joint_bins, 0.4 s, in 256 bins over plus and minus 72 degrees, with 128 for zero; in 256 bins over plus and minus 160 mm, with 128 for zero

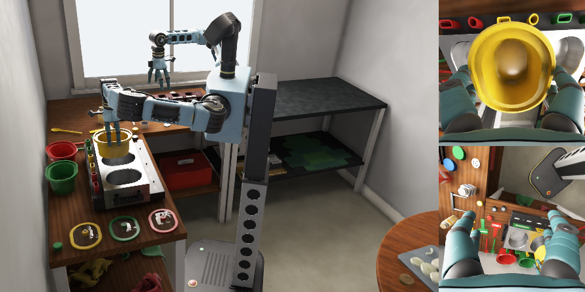R joints 140 63 -126 113 -67 92 88, 418 -282 340, -1 0 -100, -71 71 1, 112, tips 19 -66 131, 19 66 131, -19 66 131, -19 -66 131. L joints 102 24 -105 85 -79 81 -4, 514 82 223, 0 1 -100, 46 -89 -1, 112, tips 19 70 128, 19 -71 128, -19 -71 128, -19 71 128. Torso joints 752. Base. Camera -101 1433 1013, 10 -86 -49, -99 -15 6

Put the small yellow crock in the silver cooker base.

128 128 128 128 128 128 128 255 128 128 128 128 128 128 128 128 128 128 128 128 126 125 127 127 127 126 132 253 128 128 128 128 128 128 128 128 128 128 128 128 128 128 128 128
